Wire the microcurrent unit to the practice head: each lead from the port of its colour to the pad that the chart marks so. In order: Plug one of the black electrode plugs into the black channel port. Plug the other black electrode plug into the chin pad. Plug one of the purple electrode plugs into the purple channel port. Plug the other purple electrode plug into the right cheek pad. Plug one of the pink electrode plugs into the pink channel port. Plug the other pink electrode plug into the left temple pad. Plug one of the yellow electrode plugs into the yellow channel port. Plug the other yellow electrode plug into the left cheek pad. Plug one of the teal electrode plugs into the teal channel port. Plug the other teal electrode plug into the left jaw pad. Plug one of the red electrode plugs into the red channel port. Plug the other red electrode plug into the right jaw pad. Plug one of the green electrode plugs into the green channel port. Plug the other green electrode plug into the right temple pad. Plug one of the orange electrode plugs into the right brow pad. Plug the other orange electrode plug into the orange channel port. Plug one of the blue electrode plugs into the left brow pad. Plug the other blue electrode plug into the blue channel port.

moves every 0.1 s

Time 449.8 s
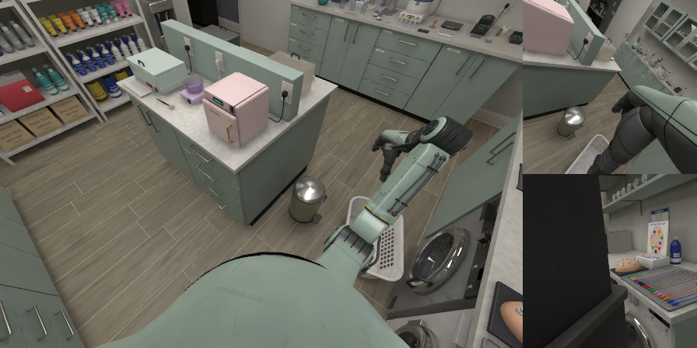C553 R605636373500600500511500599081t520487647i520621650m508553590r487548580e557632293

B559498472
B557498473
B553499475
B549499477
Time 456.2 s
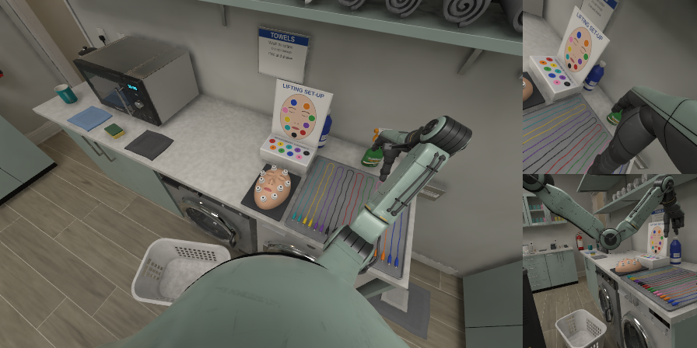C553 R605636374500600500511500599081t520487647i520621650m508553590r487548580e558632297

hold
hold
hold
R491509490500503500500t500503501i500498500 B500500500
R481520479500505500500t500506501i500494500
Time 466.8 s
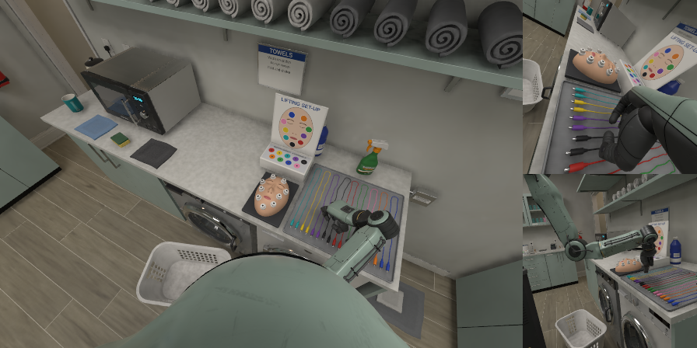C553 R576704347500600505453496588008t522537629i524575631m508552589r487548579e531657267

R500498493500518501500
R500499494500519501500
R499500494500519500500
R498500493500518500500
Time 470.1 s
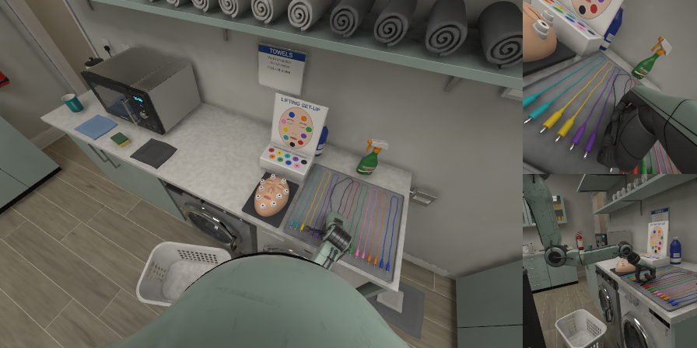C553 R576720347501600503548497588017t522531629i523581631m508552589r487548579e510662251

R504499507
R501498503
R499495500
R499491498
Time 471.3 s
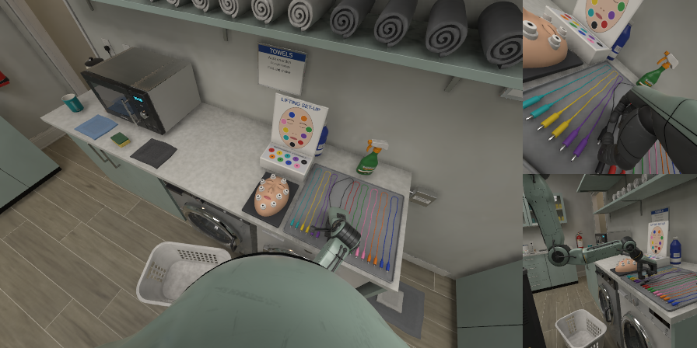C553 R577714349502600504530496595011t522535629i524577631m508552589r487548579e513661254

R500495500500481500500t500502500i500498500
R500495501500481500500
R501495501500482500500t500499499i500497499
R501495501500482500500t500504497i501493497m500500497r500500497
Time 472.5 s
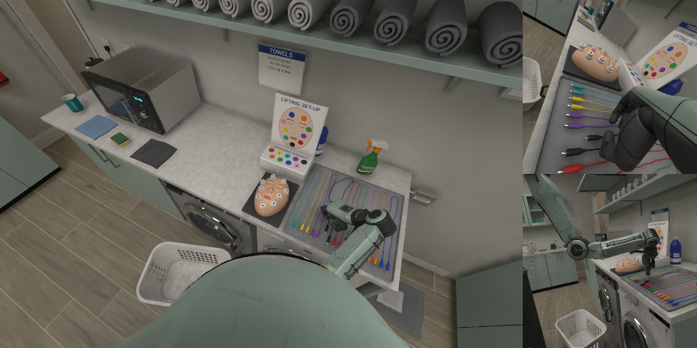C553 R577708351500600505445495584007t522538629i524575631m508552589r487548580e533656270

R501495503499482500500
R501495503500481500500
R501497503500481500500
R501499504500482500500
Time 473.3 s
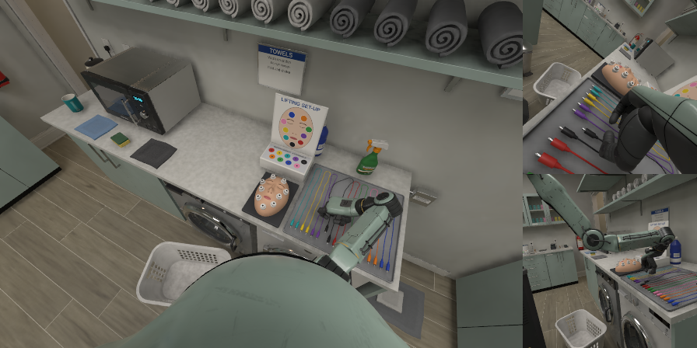C553 R578708353498600505412496548007t522538629i524575631m508552589r487548580e546647283

R500501500
hold
hold
hold
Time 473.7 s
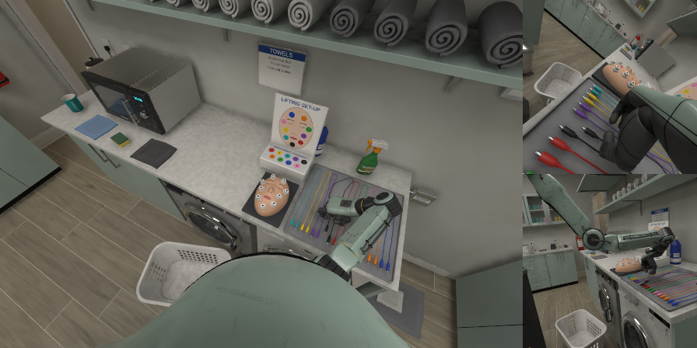C553 R578709353498600505412496548007t522538629i524575631m508552589r487548580e546647283

R499511496500499500500
R498522492500498500500
R497525491500498500500
R498522493500498499500
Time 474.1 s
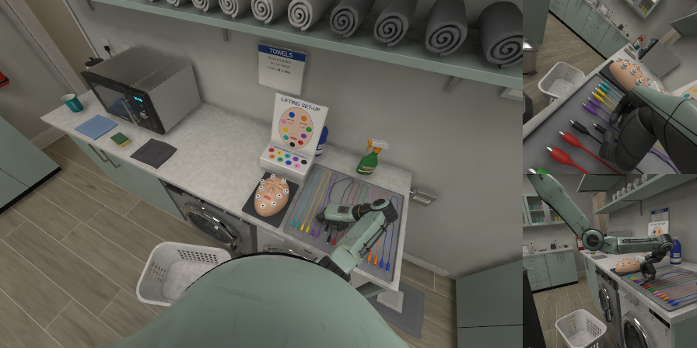C553 R577718350498600505411496545007t522538629i524575631m508552589r487548580e545647282

R499517496
R500513499
R500509500500500500500
R500506500
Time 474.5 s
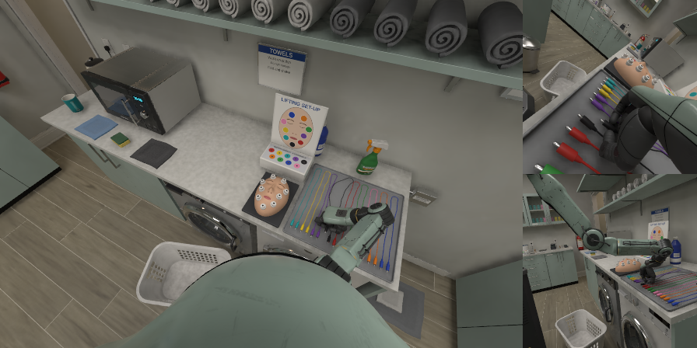C553 R578722350498600505411496545006t523538628i524575631m508552589r487548580e546647282

hold
hold
Rt499498502
Rt499502501i500497500
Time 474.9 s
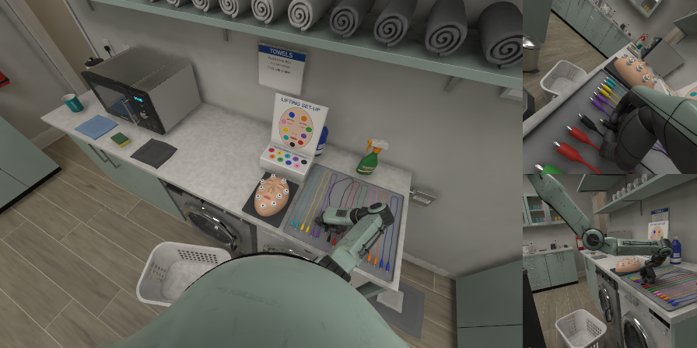C552 R578722350498600505411497545006t523538628i524575631m508552589r487548580e546647283

Rt500504501i501495500
hold
Rt500498501i501495500
Ri500495500
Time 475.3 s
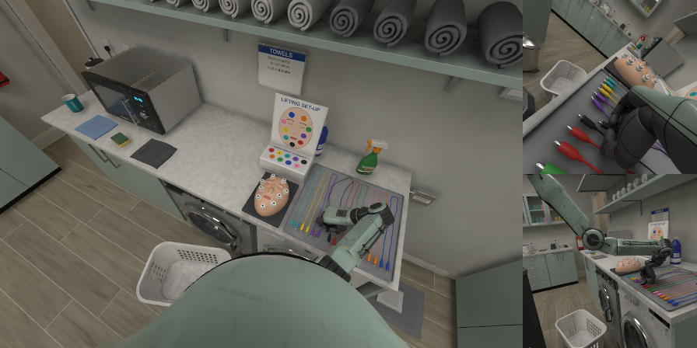C552 R578723350498600505411497545001t523541627i525569630m508552589r487548580e546647283

Ri500495500
Ri500495500
Rt500501501i500499500
R500504499t500505500i500497499m500500497r500500497
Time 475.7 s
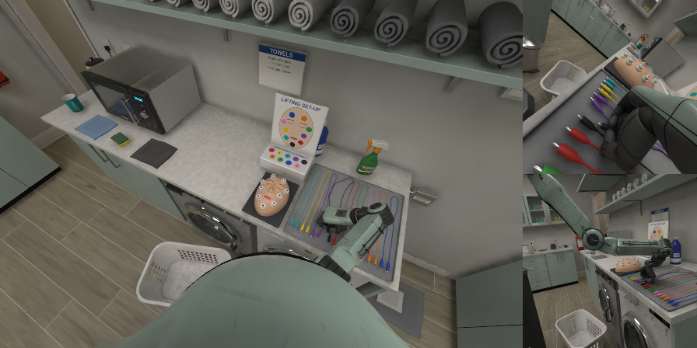C552 R578722350498600505411497545001t522539628i525566630m508552589r487548580e546647283

Rt500506499i500497498m500500496r500500496
R499503499i501496498
R499499500m500500496r500500497
R499495500m500500496r500500497
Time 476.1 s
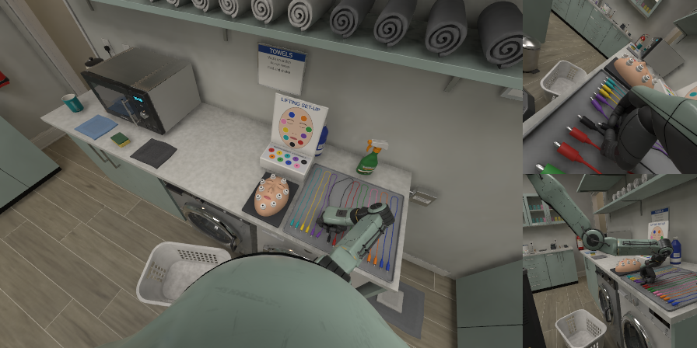C553 R577722350498600504411496545000t522541628i525566630m508552584r487548575e546647282

R499492500m500500496r500500497
R500489500m500500496r500501497
R500489500m500500496r500501497
R500491500
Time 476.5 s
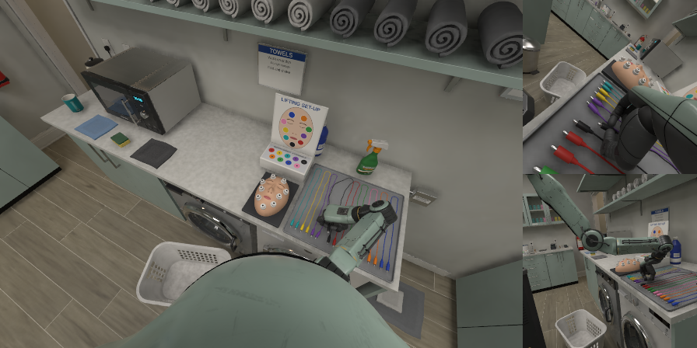C553 R577718350498600505411496545000t522541628i525566631m508553579r487549571e545647282

R499496500m500501497r500501497
hold
hold
Rm500501499r500502498
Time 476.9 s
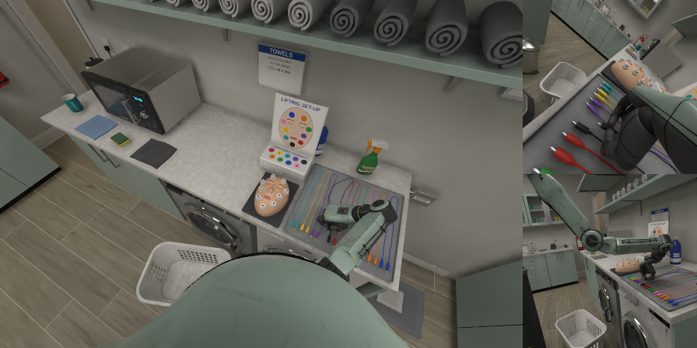C553 R577717350498600504411496545000t522541628i525566631m508554577r486550568e545648281

hold
R500499501t501506498i501494497r500501500
R498491512504500498500t502512495i502488494m500499502r500499502
R494483525508500496500t503519491i504482489
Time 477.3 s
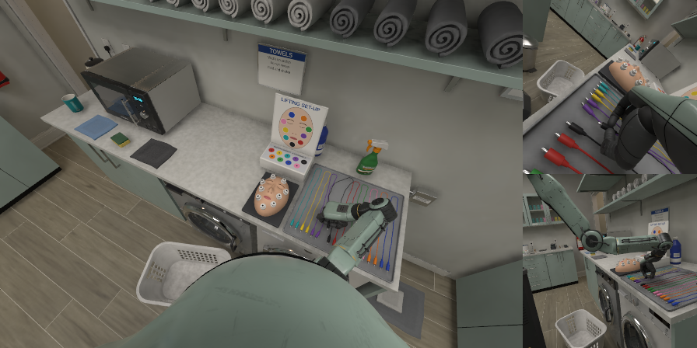C553 R577714354500600509411496545000t522542628i525566631m508554577r487551569e544648281

R491480535511500495500t503520489i504480486m500500501
R491480542512501494500t503521489i505479486m500501499r500500499
R490481545513501493500r500501499
R491483545513500493500m500500499
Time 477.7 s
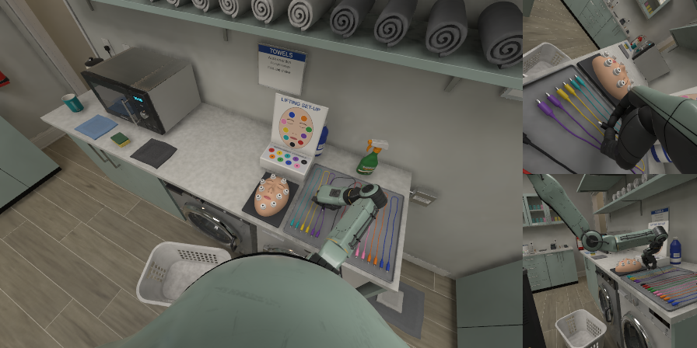C553 R573706373510596526411497545000t523543628i525566631m508554577r486551568e540648284

R491484545513500494500m500500499
R491484545514501494500
R490485545514501494500
R490485546514500493500
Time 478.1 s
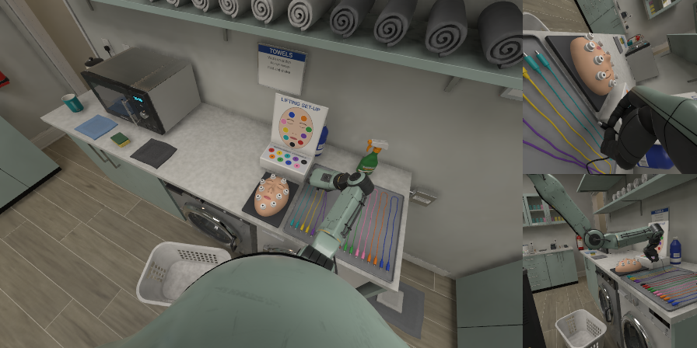C553 R569698394518588544411496545000t523543628i525566631m508554576r486552568e538647289

R490486546514500493500
R491488546514501493500
R491489546513501494500
R490490547513501494500
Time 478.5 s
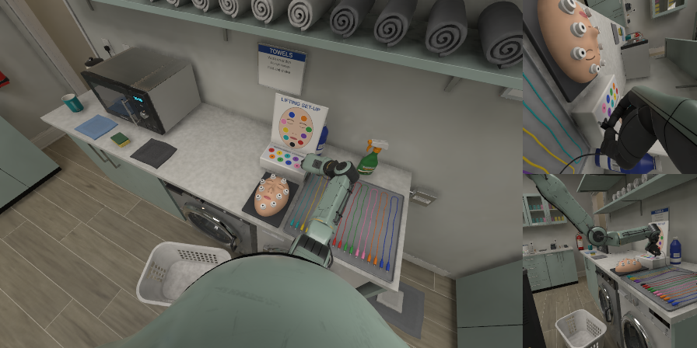C553 R565692415527575560411496545000t523543628i525566631m508554576r486552568e536644296

R490492548514501493500
R490495547514500493500
R492505538512500494500
R495515528509500495500
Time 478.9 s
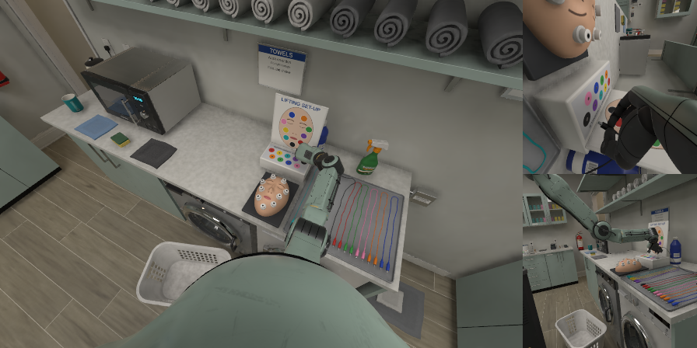C553 R561692435533561572410496544000t523543628i525566631m508554576r486552568e535638305

R498513514505500497500
R500505504
R500502499501500500500
hold
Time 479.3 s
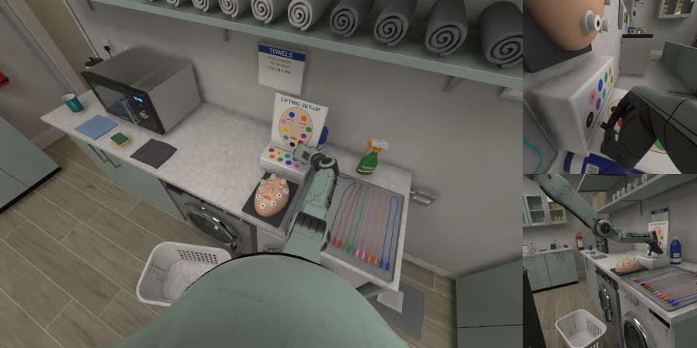C553 R561694437534558574411496544000t523543628i525566631m508554576r486552568e535636309

hold
hold
R500506499500501500500
R500511497
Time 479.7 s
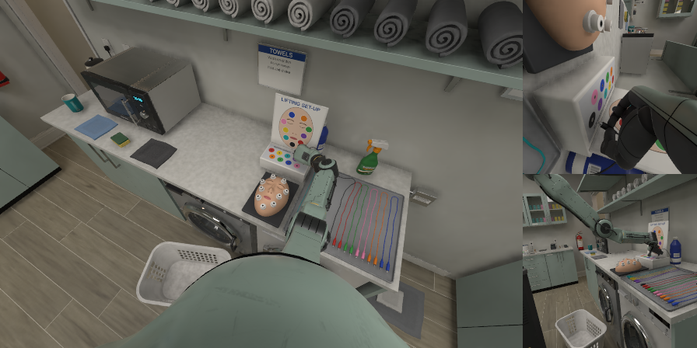C553 R561696437535558574411496545000t523543628i525566631m508554576r486552568e535636308

R499511497
R500508499
R500505498
R500504496
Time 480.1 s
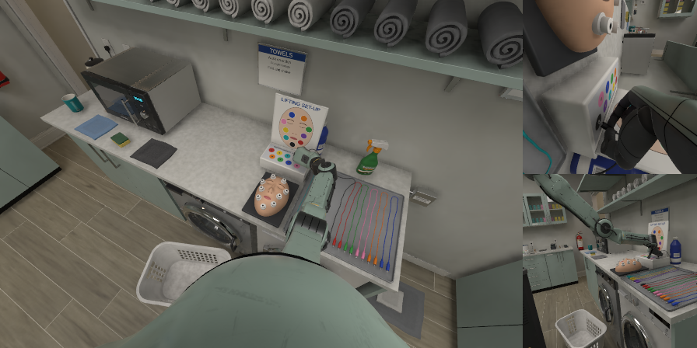C553 R561699436535557574411496545000t522543628i525566631m508554576r486552568e535635309

R500504495
R500505494
R498505491
R495505488
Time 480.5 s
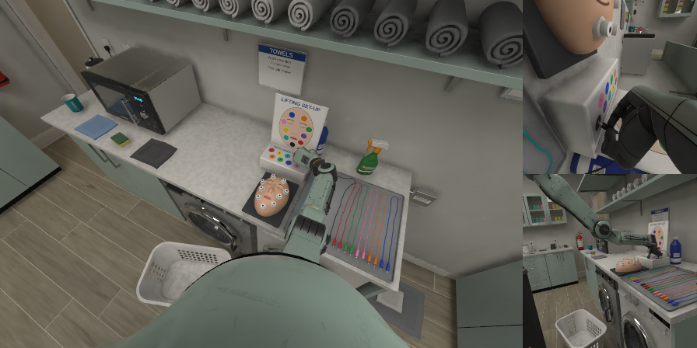C553 R560698434535557574411496545000t521543628i525566631m508554576r486552568e534637307

R494506487t503520489i505478484r500500499
R494506487
R498504495
R500504502
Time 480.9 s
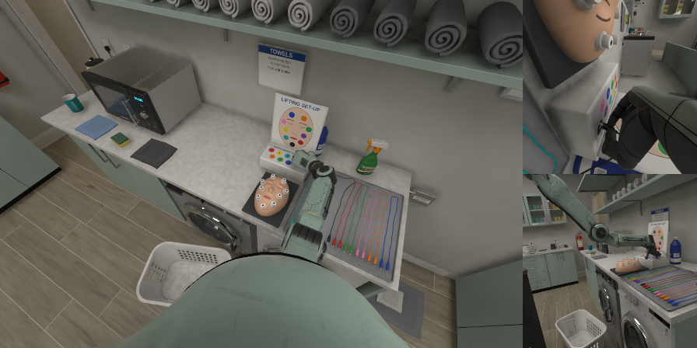C552 R559699432535557574411496545000t520544628i525566631m508554576r486552567e533641304

R501504503
hold
R500503499
hold
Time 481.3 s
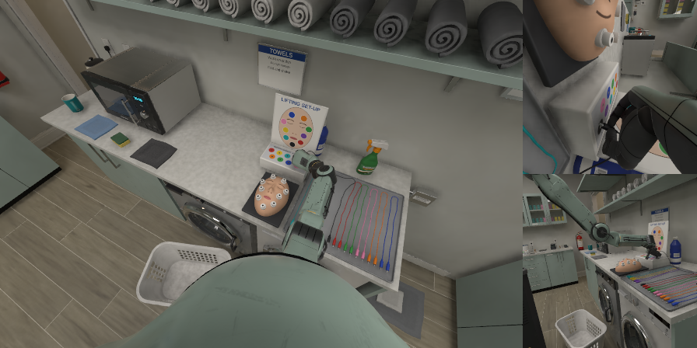C552 R559699432535558574411496545000t520544628i525566631m508554576r486552567e533640304

hold
hold
hold
hold
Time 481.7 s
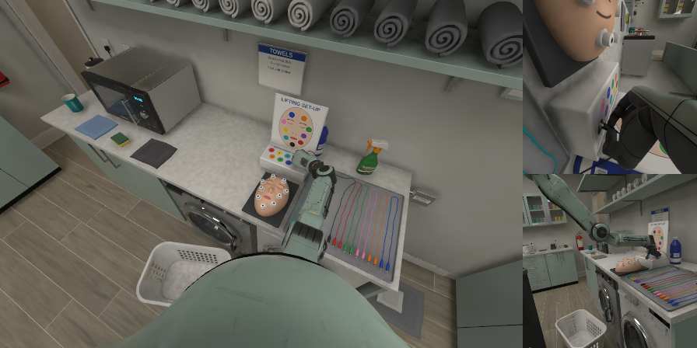C553 R559699432535558574411496545000t519544628i525566631m508554576r486552567e533640304

R500490500
R501479502
R504483508
R505496511500499500500
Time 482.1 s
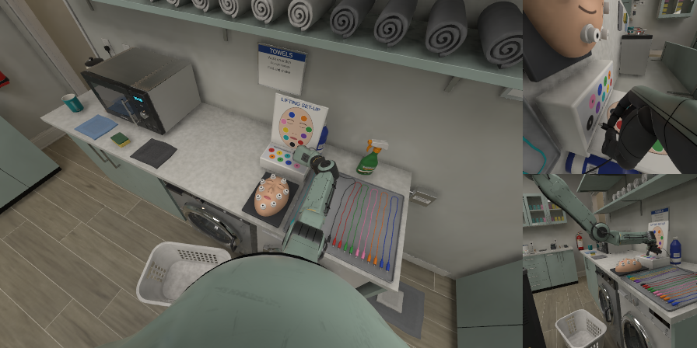C552 R560693434535558574411496545000t521543628i525566631m508554576r486552567e533640304

R504501509
hold
R500501500
hold
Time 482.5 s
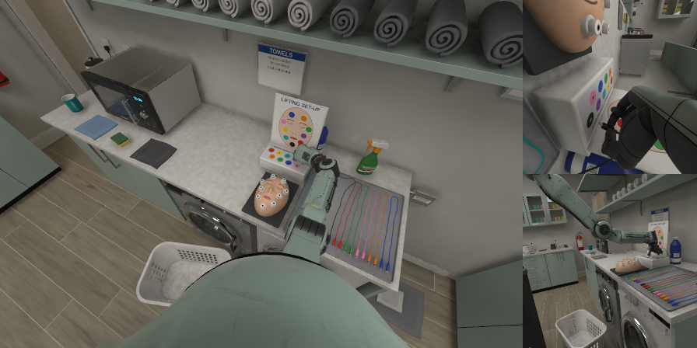C553 R561694436534558574411496544000t521543628i525566631m508554576r486552567e534637307

hold
hold
hold
hold
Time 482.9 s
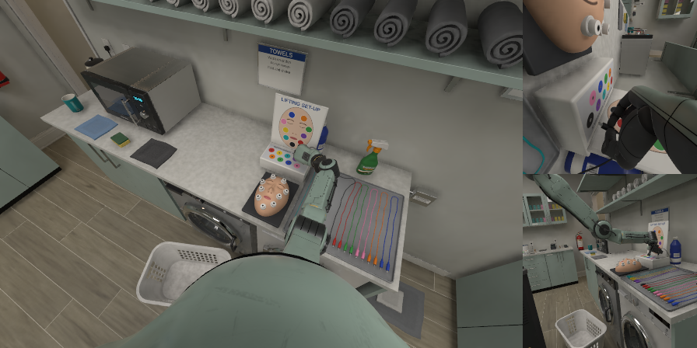C553 R561694436534558574411496544000t521543628i525566631m508554576r486552567e534637307

hold
R499506501
R499513501500501500500
R499513501
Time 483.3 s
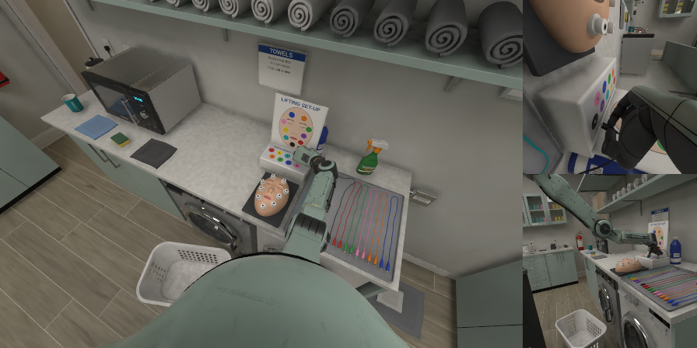C553 R560698436535558574411496545000t521543628i525566631m508554576r486552567e535636308

R499509500t505520489i505479484
R500505498
R500503496
R500503495
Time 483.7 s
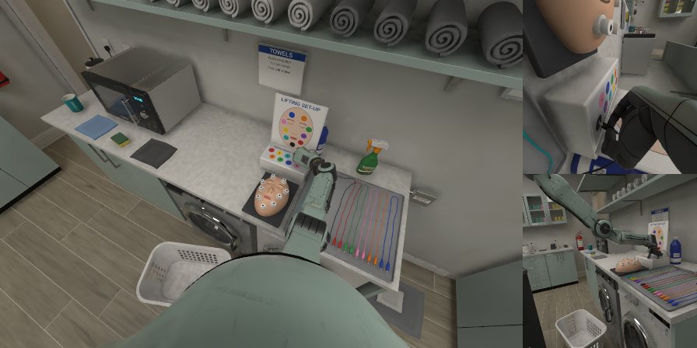C552 R560699436535557574411496545000t521543628i525566631m508554576r486552567e535636309

R500504494
R498505493
R496505490
R495505488
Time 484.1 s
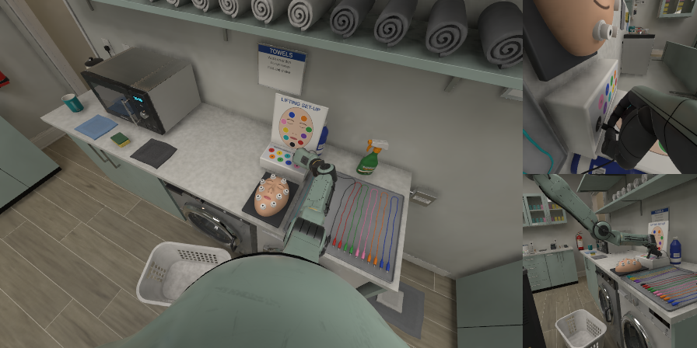C553 R560698434535557574411496545000t521543628i525566631m508554576r486552567e534638306

R495505488
R497506493
R499507499
hold
